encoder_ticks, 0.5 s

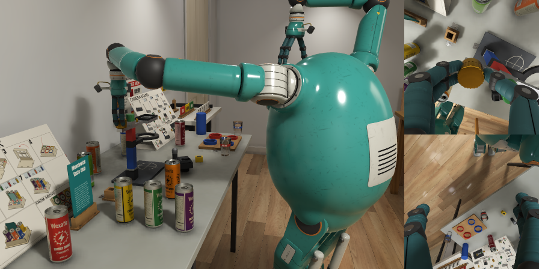R joints 6 146 44 115 -26 89 141, 243 -183 462, 0 0 -100, 0 100 0, 126, tips 0 -75 146, 12 74 147, -12 74 147. L joints 81 76 -60 71 -87 99 -20, 510 457 259, -2 2 -100, 83 -56 -3, 29, tips 0 24 145, 12 -21 146, -12 -23 146. Torso joints 484. Base. Camera -602 1010 523, 74 -62 -25, -64 -77 0
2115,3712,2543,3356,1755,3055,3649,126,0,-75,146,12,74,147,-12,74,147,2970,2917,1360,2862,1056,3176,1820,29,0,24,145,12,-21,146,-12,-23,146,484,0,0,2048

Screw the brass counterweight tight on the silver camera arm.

2119,3710,2544,3356,1756,3057,3651,126,0,-75,146,12,74,147,-12,74,147,2971,2926,1357,2879,1062,3169,1059,14,0,-14,124,12,9,132,-12,10,132,483,0,0,2048
